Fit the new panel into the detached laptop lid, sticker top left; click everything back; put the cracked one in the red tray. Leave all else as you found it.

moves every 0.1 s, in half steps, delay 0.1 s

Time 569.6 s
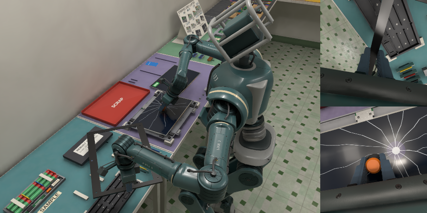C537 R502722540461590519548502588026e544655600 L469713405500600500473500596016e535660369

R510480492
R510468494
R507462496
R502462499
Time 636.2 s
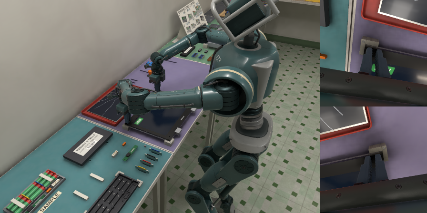C537 R496726587500600500548500588009e562647614 L457726518500600500547500588009e479646451

hold
R500498500 L499498502
R500502500500500500517 L500500500500500500517
L500500500
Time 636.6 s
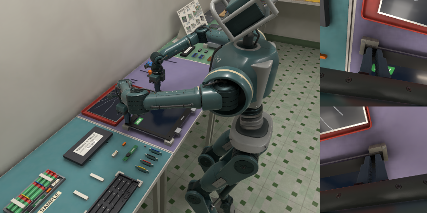C537 R496726587500600500548500588014e562647613 L457726518500600500547500588009e479646451

L500500500
hold
R500498500 L500498500
R500474500 L500474500
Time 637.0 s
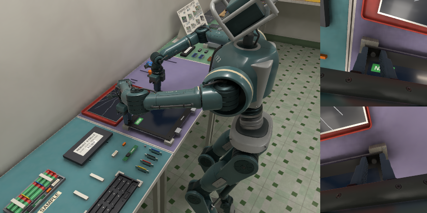C537 R496726587500600500548500588026e562647613 L457726518500600500547500588026e479646451

R500452500 L501452498e496472493
R509462498 L505464489e495472486
R522490496 L514490479
R543504495 L526508459
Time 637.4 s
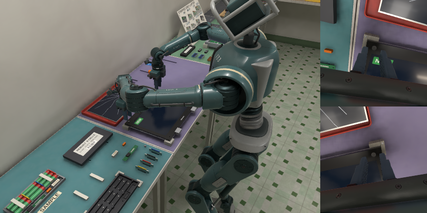C537 R497719587500600500548500588026e563643615 L458719517500600500547500588026e479642449

R560504494 L534508443
R580506489 L545512427
R593510486 L551512419
R599510488 L555514414
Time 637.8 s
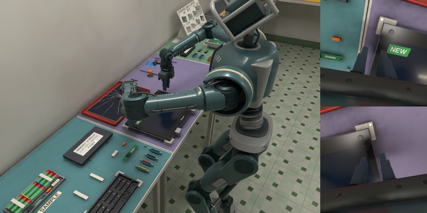C537 R514721585500600500548500588026e576643621 L467722501500600500547500588026e479641432

R599510488 L555514414e518494420
R599510488e570496517 L549514420
R599510488e572490516 L541510435
R599508488 L529506454
